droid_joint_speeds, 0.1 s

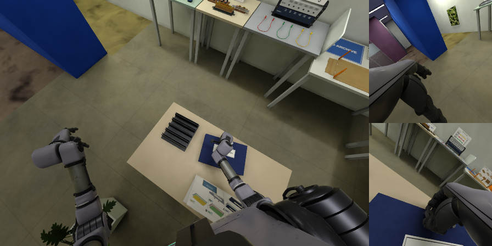R joints -16 3 77 -40 -45 81, 321 -368 828, 1 1 -100, 58 -82 0, 17, tips 15 29 124, 22 61 126, 5 60 125, -12 43 55, -28 40 51. L joints 14 23 96 10 -68 27, 576 431 1112, 14 -6 -99, -92 -39 -11, 96, tips 15 12 123, 26 -105 124, 5 -106 125, -16 -106 122, -40 -102 103. Torso joints 679. Base. Camera 212 -21 1766, 34 -14 -93, -37 -93 0

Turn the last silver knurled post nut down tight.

[0.53, -0.22, -0.42, -0.05, -1.34, 1.46, 0.98, 0.000, 0.000, 0.000, 0.000, 0.000, 0.000, 0.000, 0.000, 0.000, 0.000, 0.000, 0.000, 0.000, 0.000, 0.000, 0.00, 0.00, 0.00, 0.00, 0.00, 0.00, 0.00, 0.000, 0.000, 0.000, 0.000, 0.000, 0.000, 0.000, 0.000, 0.000, 0.000, 0.000, 0.000, 0.000, 0.000, 0.000, 0.000, 0.000, 0.000, 0.00]
